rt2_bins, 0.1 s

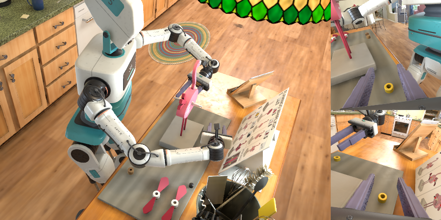R 590 -69 79, 1 94 -35, 100 -1 1, 53. L 400 93 78, -47 -81 -35, -86 50 0, 52. Base. Camera 480 -1230 1148, -9 75 -66, 98 20 9

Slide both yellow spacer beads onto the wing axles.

0 128 128 126 128 128 128 150 128 128 126 128 128 128 151 128 128 128
